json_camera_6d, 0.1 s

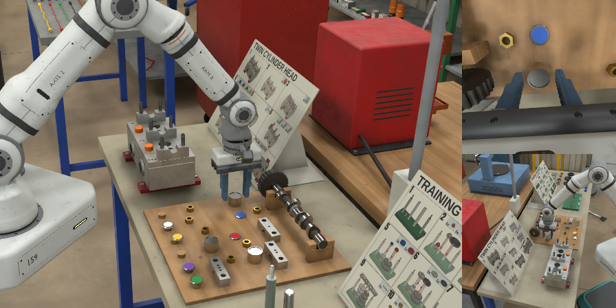R 11 95 1649, -2 89 46, -94 14 -31, 44. Base. Camera 871, 2 -89 -46
{"arm": {"position": [0.011, 0.095, 1.649], "rotation": [0.341, 0.438, -0.832, -0.940, 0.137, -0.314], "gripper": 0.044}, "base": [0.000, 0.000, 0.000]}

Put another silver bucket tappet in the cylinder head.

{"arm": {"position": [0.010, 0.098, 1.650], "rotation": [0.341, 0.438, -0.832, -0.940, 0.139, -0.313], "gripper": 0.044}, "base": [0.000, 0.000, 0.000]}
